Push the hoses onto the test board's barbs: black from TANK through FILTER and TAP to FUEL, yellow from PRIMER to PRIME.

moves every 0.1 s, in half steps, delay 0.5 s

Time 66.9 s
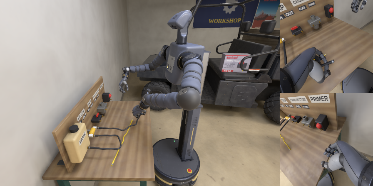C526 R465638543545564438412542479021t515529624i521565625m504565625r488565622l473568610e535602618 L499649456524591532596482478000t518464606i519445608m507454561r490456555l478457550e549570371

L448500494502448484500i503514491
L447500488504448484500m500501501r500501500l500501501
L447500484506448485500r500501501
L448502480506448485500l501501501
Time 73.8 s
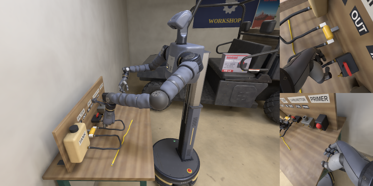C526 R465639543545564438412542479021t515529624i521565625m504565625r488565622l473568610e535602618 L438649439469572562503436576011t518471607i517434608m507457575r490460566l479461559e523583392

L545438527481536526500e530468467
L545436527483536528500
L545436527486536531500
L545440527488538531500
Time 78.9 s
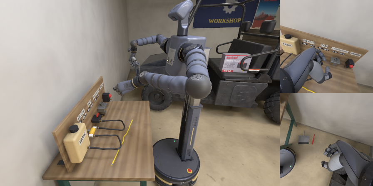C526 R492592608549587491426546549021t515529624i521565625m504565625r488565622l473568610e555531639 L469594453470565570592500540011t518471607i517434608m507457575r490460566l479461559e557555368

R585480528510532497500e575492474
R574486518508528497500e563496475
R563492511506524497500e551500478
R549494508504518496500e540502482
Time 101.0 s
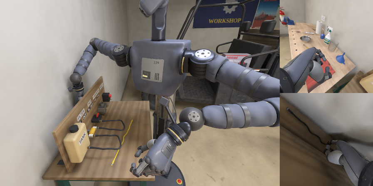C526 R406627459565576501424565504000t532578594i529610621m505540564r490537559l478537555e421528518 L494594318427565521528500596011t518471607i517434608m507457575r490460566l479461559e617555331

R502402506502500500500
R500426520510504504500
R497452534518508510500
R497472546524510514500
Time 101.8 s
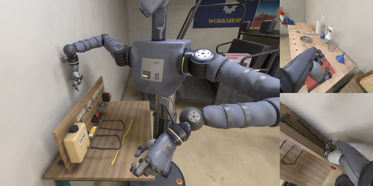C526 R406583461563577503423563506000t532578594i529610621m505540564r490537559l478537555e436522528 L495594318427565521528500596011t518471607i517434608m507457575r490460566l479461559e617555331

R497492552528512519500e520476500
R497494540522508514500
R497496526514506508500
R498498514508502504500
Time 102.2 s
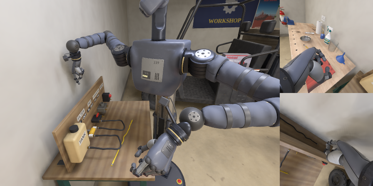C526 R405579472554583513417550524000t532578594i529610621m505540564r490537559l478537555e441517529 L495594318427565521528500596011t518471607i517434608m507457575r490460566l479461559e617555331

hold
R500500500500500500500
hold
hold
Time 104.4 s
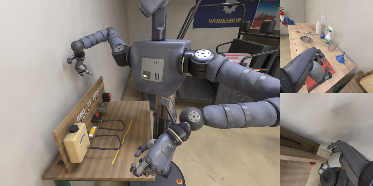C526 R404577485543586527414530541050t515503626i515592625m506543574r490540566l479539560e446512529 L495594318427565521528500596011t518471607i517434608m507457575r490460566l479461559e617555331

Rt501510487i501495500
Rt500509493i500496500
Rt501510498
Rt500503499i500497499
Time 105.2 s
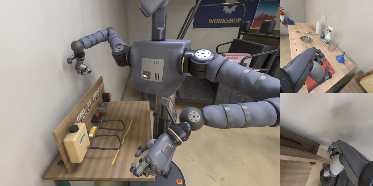C526 R404577485543586527414530541023t516518607i517569608m506543574r490540566l479539560e446512529 L495594318427565521528500596011t518471607i517434608m507457575r490460566l479461559e617555331

R500502500
R498508492496502500500
R496516482492506502500
R491530468484512504500
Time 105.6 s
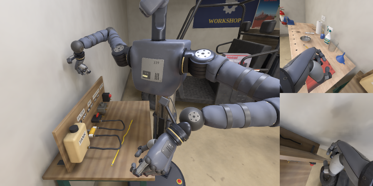C526 R404577485543586527414530541010t517528605i518561605m506543573r490540565l478539559e446512529 L495594318427565521528500596011t518471607i517434608m507457575r490460566l479461559e617555331

R485544456476516504500
R483552450474520503500
R485556450476520504500
R489562462488514504500
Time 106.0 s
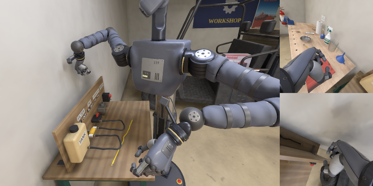C526 R404578484543586526414530541013t517527606i518567608m506544574r490540566l478539560e446512529 L495594318427565521528500596011t518471607i517434608m507457575r490460566l479461559e617555331

R492570476500510502500e450520477
R496578490512506498500e441522469
R498582500522502496500e431524459
R500584506526502497500e427528449
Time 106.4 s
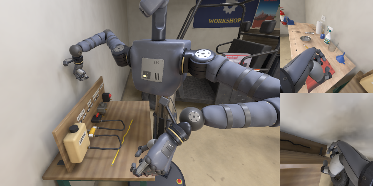C526 R401587475543590508418535546013t517527606i518567608m506544574r490540566l478539560e440516528 L495594318427565521528500596011t518471607i517434608m507457575r490460566l479461559e617555331

R500586506528502497500e429538449
R502586504528500497500
R502582504526500497500
R500578504526502497500
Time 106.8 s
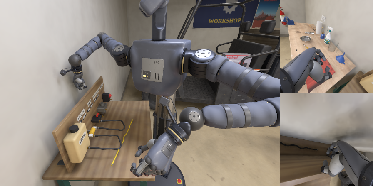C526 R399602469543590503422535552013t517527606i518567608m506543574r490540566l478539560e430521524 L495594318427565521528500596011t518471607i517434608m507457575r490460566l479461559e617555331

R498574502526502497500
R498570498526500497500
R498568498526500497500
R498566500528502497500
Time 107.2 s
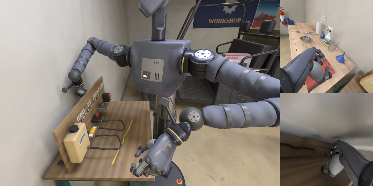C526 R399621471546587520424526559013t517527606i518567608m506543574r490540566l478539560e414529512 L494594318427565521528500596011t518471607i517434608m507457575r490460566l479461559e617555331

R498564500528502497500
R498562498524500496500
R496558498522500496500
R498544500518500498500
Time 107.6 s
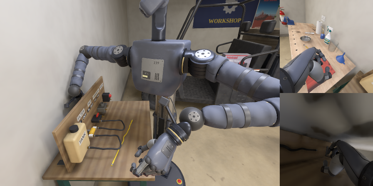C526 R399637472549579536425517564013t517527606i518567608m506543574r490540566l478539560e404542499 L495594318427565521528500596011t518471607i517434608m507457575r490460566l479461559e617555331

R500528502512500498500
R500512500
R500502500
Re498494496
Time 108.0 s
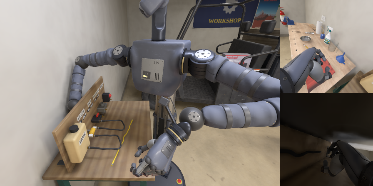C526 R399651472552569551426506567013t517527606i518567608m506543574r490540566l478539560e399557485 L494594318427565521528500596011t518471607i517434608m507457575r490460566l479461559e617555331

hold
hold
R502504500
R502508500
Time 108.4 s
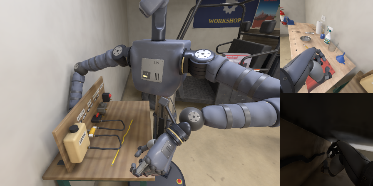C526 R398657472553563557427500568013t517527606i518567608m506543574r490540566l478539560e399564478 L494594318427565521528500596011t518471607i517434608m507457575r490460566l479461559e617555331

R502514500
R500520500
R500524500
R500524500t500504500i500496500
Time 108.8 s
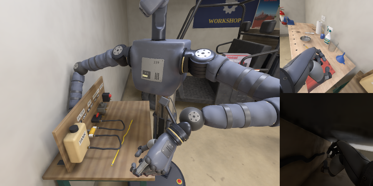C526 R398657472553563557426500568013t517527606i518567608m506543574r490540566l478539560e399564478 L495594318427565521528500596011t518471607i517434608m507457575r490460566l479461559e617555331

R500516500t500505500i500495500
R500510500
Ri500495500
Rt501502500i501495500
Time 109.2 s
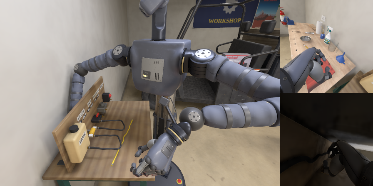C526 R399660472553563557426500568013t517527606i518567608m506543574r490540566l478539560e399566477 L495594318427565521528500596011t518471607i517434608m507457575r490460566l479461559e617555331

R500502500
Rt500503500i500495500
Rt500503500i501495500
Rt500504500i500499500
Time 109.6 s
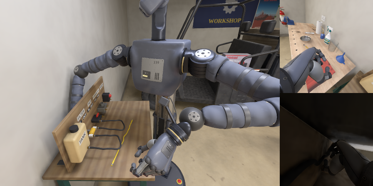C526 R399664472553563557427500568007t517531606i518563608m506543574r490540566l478539560e399568475 L494594318427565521528500596011t518471607i517434608m507457575r490460566l479461559e617555331

Rt500500499i500498499
Rt501510494i502488493m500500499r500500498l501500499
Rt503520488i505479486m500500497r500500497l501500497
Rt504526483i507474480
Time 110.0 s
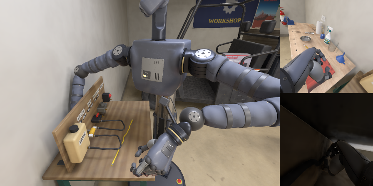C526 R398664472553563557426500568004t518532606i518560608m506543574r490540566l478539560e399568475 L495594318427565521528500596011t518471607i517434608m507457575r490460566l479461559e617555331

Ri506476481m500500497r500500497
Rm500500497r500500497l501500498
Rm500500497l501500498
Rt503522485m500500497r500500497l500500498
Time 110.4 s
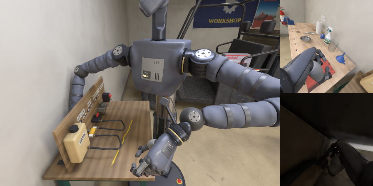C526 R398664472553563557426500568003t518534606i518560609m506543574r490540566l478539560e399568475 L495594318427565521528500596011t518471607i517434608m507457575r490460566l479461559e617555331

Rt503523484i506475480m500500497r500500497l500500498
Ri506474480m500500497l500500498
Rm500500497r500501497l500501498
Rm500500497l500501498
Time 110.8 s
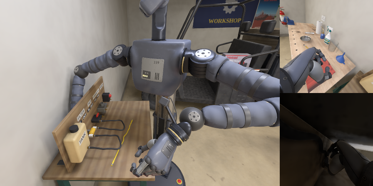C526 R398664472553563557426500568000t519538604i518557608m506543570r490540562l479539557e399568475 L495594318427565521528500596011t518471607i517434608m507457575r490460566l479461559e617555331

Rt503523483m500501498
R502492502496500500500r499501499l500501499
R502478502492500502500m500501499l500501499
R502456502486500504500t503522484i506474480m500501499r499501499
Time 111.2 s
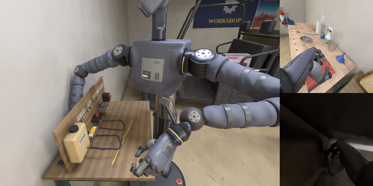C526 R398664472553563557426500568000t518539605i518557608m507544566r491540559l479539554e399568475 L495594318427565521528500596011t518471607i517434608m507457575r490460566l479461559e617555331

R502438500480500504500r500502499l500501499
R502426502478500504500t504524483i507473479
R502422502476500504500i507473478
R502420502474498503500
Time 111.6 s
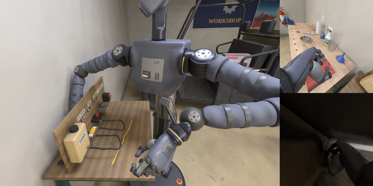C526 R399664472553564557426501568000t518539605i518557609m507544563r490541557l479541552e399568476 L495594318427565521528500596011t518471607i517434608m507457575r490460566l479461559e617555331

R502420500474498503500t504524482
R502420500474500503500
R502416500474500503500
R502408498472500503500e557434569
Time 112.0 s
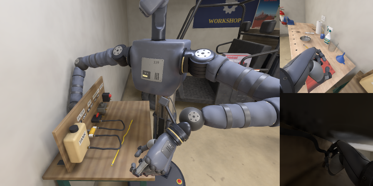C526 R399652472550572548426508567000t518539605i518557609m507545562r490542556l478542551e399555487 L494594318427565521528500596011t518471607i517434608m507457575r490460566l479461559e617555331

R500402496470498503500e571438575
R500398496468498503500e581444572
R500396496468498505500e587450566
R502394496470498505500e589462560
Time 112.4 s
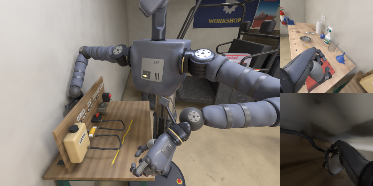C526 R399635472547582533424518563000t518539605i518557609m507545562r490543556l478542551e405539501 L494594318427565521528500596011t518471607i517434608m507457575r490460566l479461559e617555331

R502394498474494503500e583476550
R506398506484486502500e573484539
R510402512496478502500e559486529
R516402518506470500500e548484519
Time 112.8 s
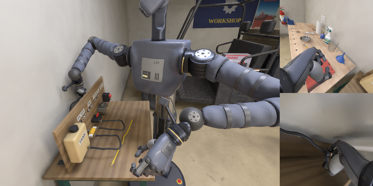C526 R399614470544588515423529557000t518539605i518557609m507545562r490543556l478542551e419525516 L494594318427565522528500596011t518471607i517434608m507457575r490460566l479461559e617555331

R518402524512464500500e544484513
R519404526516462500500e540486513
R521406526516462500500
R519408526516464500500
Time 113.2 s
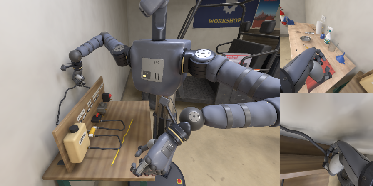C526 R400591470541591501419536546000t518539605i518557609m507545562r490543556l478542551e437519528 L495594318427565521528500596011t518471607i517434608m507457575r490460566l479461559e617555331

R518416524514468500500
R514438518510476500500
R508462512506484500500
R502482506
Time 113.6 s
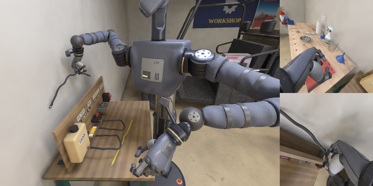C526 R403570475538591518409532527000t518539605i518557609m507545562r490543556l478542551e447515531 L494594318427565522528500596011t518471607i517434608m507457575r490460566l479461559e617555331

hold
R500500500500500500500
hold
hold
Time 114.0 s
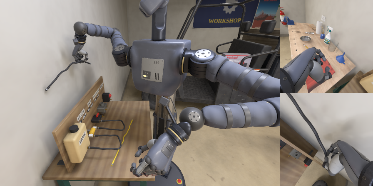C526 R407552481530588535405530508000t518539605i518557609m507545562r490543556l478542551e454513532 L495594318427565521528500596011t518471607i517434608m507457575r490460566l479461559e617555331

B500500493
B500500480
B500500465
L496500502 B500500452
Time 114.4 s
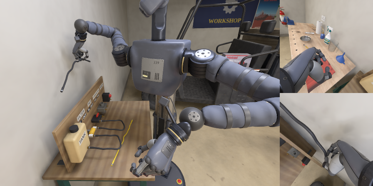C526 R407550482529588537405530505000t518539605i518557609m507545562r490543556l478542551e455512532 L494594318427565521528500596011t518471607i517434608m507457575r490460566l479461559e617555331

R498502504t503523483i506474479 B500500441
Rt502519487i505477483m500500499r499501499l500500499 B500500433
Rt502515490i505480487m500501498r499501498l500501499 B500500429
R502498502t501511494i503484491 L500500502 B500500428
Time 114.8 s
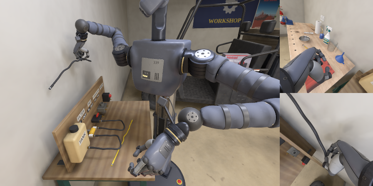C526 R409550485530588537405529507000t518539605i518557609m507545562r490543556l478542551e457512534 L492594319427564523530500595011t518471607i517434608m507457575r490460566l479461559e614555329

Rm500500499r500501500 B500500430
Rm500499501r500500501l501499501 B500500435
B500500444
B500500455
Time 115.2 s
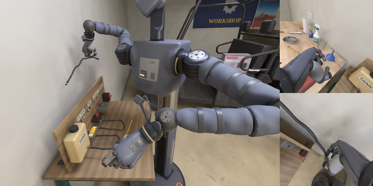C526 R417550505536588531407530523000t518539605i518557609m507545562r490543556l478542551e474513546 L471594328432565535546500589011t518471607i517434608m507457575r490460566l479461559e593555317

R499500498m500500501 L501500497 B500500468
B500500483
R498498496 L503500496 B498500497
L503500496 B491500506
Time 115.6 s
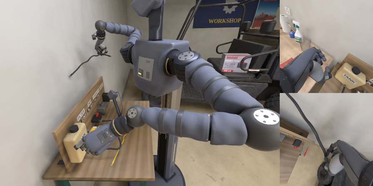C526 R433550528542588523414529542000t518538606i519557610m507546561r490544555l478543550e497513556 L448594343441565549564500577011t518471607i517434608m507457575r490460566l479461559e565555307

B480500511
B470500516
B461499520
R512498505 L511494504 B452499525
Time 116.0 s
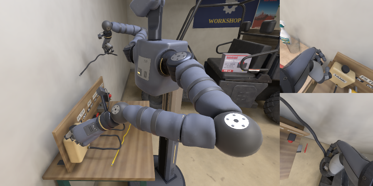C526 R442550538544588518419529551000t518538606i519557610m507545562r490543556l478542551e509513559 L438594353447565554571500570011t518471607i517434608m507457575r490460566l479461559e551555304

R505500502 B445499527
B440498529
R500500500 B436498532
B433498533
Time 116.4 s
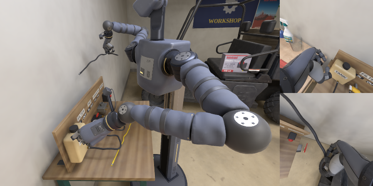C526 R445550538544588520418530549000t518538606i519557610m507545562r490543556l478542551e512512562 L447595353445565553570499572011t518471607i517434608m507457575r490460566l479461559e562555308

B432498533
B433498533
B436498531
B440498529
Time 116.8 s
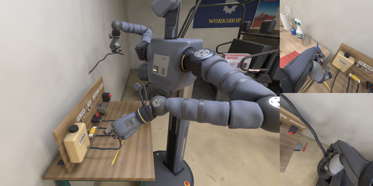C526 R458550543541588523414529542000t518538606i519557610m507545562r490543556l478542551e522512572 L475594359441565548563500577011t518471607i517434608m507457575r490460566l479461559e593555323

B446498527
B453499523
B461499518
R496500499 L496502499 B470499514
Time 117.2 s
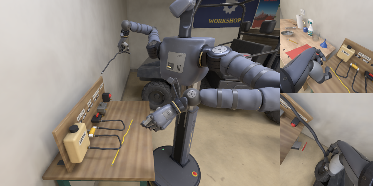C526 R474550551539588527410529533000t518538606i519557610m507545562r490543556l478542551e533512586 L509594369436564542555500583011t518471607i517434608m507457575r490460566l479461559e629555346

B480499510
B490500503
B498500497
B501500489
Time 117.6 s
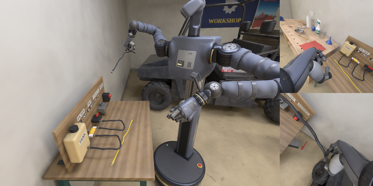C526 R485550559536588530408529525000t518538606i519557610m507545562r490543556l478542551e542512598 L536594380433564536548500588011t518471607i517434608m507457575r490460566l479461559e658555367

L495502497 B501500478
R502500502 B500500467
R505500507 L501496506 B500500457
B500500448
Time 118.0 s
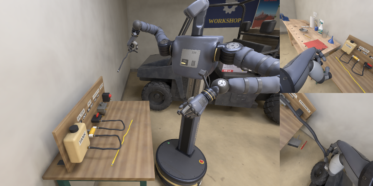C526 R490550563535588531407529522000t518538606i519557610m507545562r490543556l478542551e545512603 L546594386432564534545500589011t518471607i517434608m507457575r490460566l479461559e668555376

L499500502 B500500440
R497500499 B500500434
B500500429
B500500424
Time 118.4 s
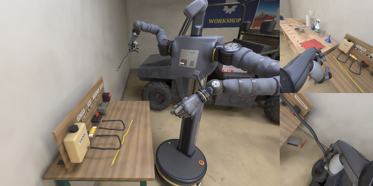C526 R493550568537588530409529528000t518538606i519557610m507545562r490543556l478542551e552512606 L538595389434565539551500586011t518471607i517434608m507457575r490460566l479461559e660555372

R504500503 L501498502 B500500421
B500500421
B500500421
B500499423
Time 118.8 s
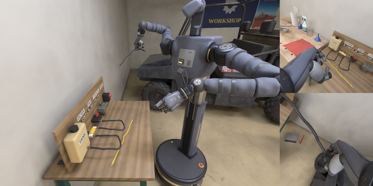C526 R507550587542588522415529544000t518538606i519557610m507545562r490543556l478542551e571512614 L519594403442565550565500576011t518471607i517434608m507457575r490460566l479461559e636555364

B500499426
B499499432
B499499438
B500499445
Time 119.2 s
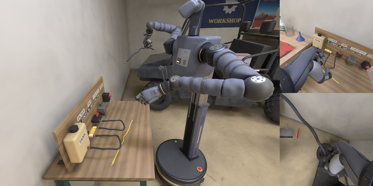C526 R530550608546588512427529562000t518538606i519557610m507545562r490543556l478542551e599513619 L499594425455565562581500559011t518471607i517434608m507457575r490460566l479461559e603555361

R500498500 B500499453
L500500497 B500499463
R497498498 B500499473
B500499484
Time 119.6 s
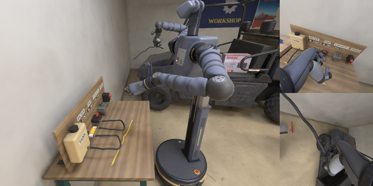C526 R556550622547588501443529577000t518538606i519556610m507545562r490543556l478542551e626513617 L484594451470565570592500539011t518471607i517434608m507457575r490460566l479461559e572555364

R498500499 L500500496
R498500499
hold
hold
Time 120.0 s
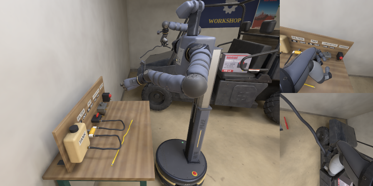C526 R574550628547588494455529584000t518538606i519556610m507545562r490543556l478542551e642513613 L479594469481565574597500525011t518471607i517434608m507457575r490460566l479461559e553555371

hold
hold
B500500500 E502500
E515501
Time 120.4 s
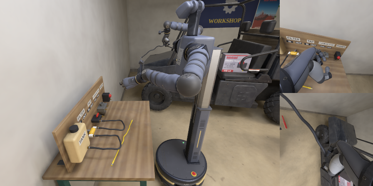C526 R577550628547588493457529586000t518538606i519556610m507545562r490543556l478542551e645512612 L478594472483565574597500523011t518471607i517434608m507457575r490460566l479461559e549555372

E541503
E574506
E606509
E632511
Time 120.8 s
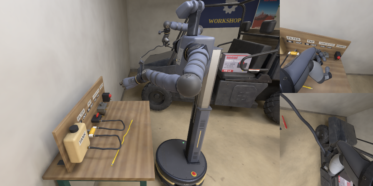C526 R577550628547588493457529586000t518538606i519556610m507545562r490543556l478542551e645512612 L478594472483565574597500523011t518471607i517434608m507457575r490460566l479461559e549555372

E647512
E650512
E642511
E623510
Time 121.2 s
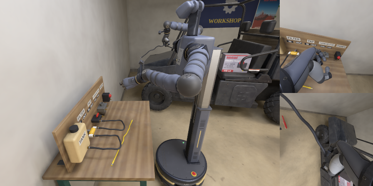C526 R577550628547588493457529585000t518538606i519556610m507545562r490543556l478542551e645512612 L478594472483565574597500523011t518471607i517434608m507457575r490460566l479461559e549555372

E595507
E559505
hold
hold
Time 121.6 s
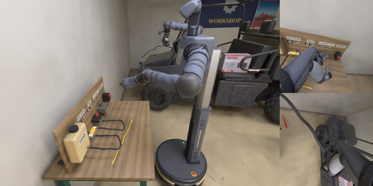C526 R577550628547588493457529586000t518538606i519556610m507545562r490543556l478542551e645512612 L478594472483565574597500523011t518471607i517434608m507457575r490460566l479461559e549555372

hold
hold
hold
hold
